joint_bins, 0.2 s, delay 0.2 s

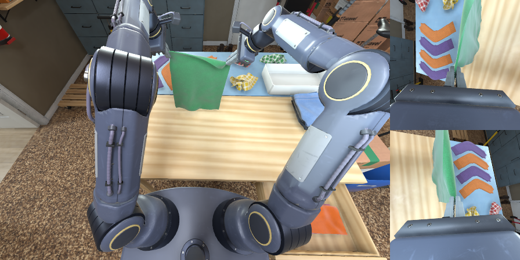R joints -12 33 -8 67 12 56 -93, 639 -124 1137, 40 44 -80, 91 -10 40, 3. L joints -44 47 -66 60 39 70 -103, 639 132 1166, 42 -20 -89, -91 -4 -42, 3. Torso joints 528. Base. Camera 43 2 1528, 54 2 -84, 3 -100 0

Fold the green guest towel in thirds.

124 126 125 143 121 115 130 0 124 126 130 144 128 116 122 8 128 128 128 128
